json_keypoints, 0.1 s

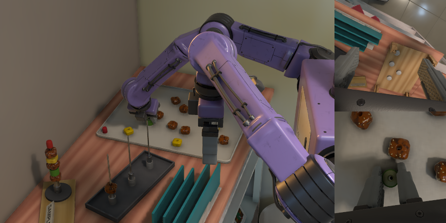R 573 -454 27, -10 -54 -84, -98 18 0, 24. L 342 165 402, 0 0 -100, 0 100 0, 94. Base. Camera 313 1070 1089, 11 -82 -56, -99 -11 -3
{"right": {"points": [584.7, -389.7, 127.6, 594.7, -458.3, 27.2, 551.2, -450.4, 27.2]}, "left": {"points": [341.8, 164.8, 522.3, 341.7, 221.8, 402.3, 341.8, 107.8, 402.3]}, "base": [0.0, 0.0, 0.000]}

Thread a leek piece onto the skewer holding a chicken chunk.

{"right": {"points": [584.4, -388.5, 141.0, 593.9, -456.8, 40.6, 552.9, -449.9, 40.7]}, "left": {"points": [341.9, 164.7, 522.3, 341.8, 221.7, 402.3, 341.9, 107.7, 402.3]}, "base": [-0.1, 0.0, 0.000]}
